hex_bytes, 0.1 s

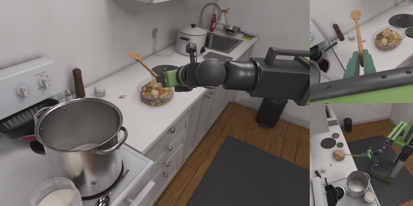R 46 354 672, -42 49 77, 88 1 47, 11. Camera 1602, 3 57 82, 100 -6 0

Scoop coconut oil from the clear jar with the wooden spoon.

86C7FF7C2800800800FFF
